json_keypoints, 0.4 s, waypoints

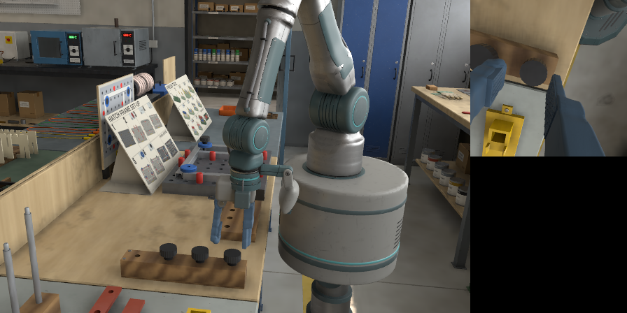R 140 375 110, 0 -1 -100, -96 -29 0, 51. Base. Camera -217 1200 598, 40 -86 -31, -90 -43 2
{"arm": {"points": [139.7, 375.9, 229.5, 174.2, 385.6, 109.6, 105.9, 364.7, 109.5]}, "base": [0.0, 0.0, 0.000]}

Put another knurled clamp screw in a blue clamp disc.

{"arm": {"points": [141.2, 376.2, 196.1, 175.5, 386.6, 76.2, 107.3, 365.4, 76.1]}}
